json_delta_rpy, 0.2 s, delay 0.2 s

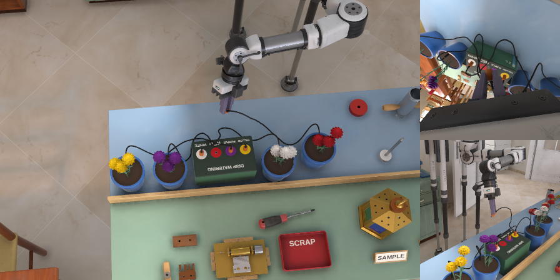R 791 -149 214, 46 -6 -89, -62 69 -37, 13. Camera 1477 -122 1702, -36 -4 -93, -14 99 1

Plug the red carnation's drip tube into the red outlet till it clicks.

{"arm": {"position": {"x": 28.1, "y": -0.6, "z": 3.5}, "rotation": {"roll": 8.8, "pitch": -5.3, "yaw": -9.3}, "grip": 0.00}}
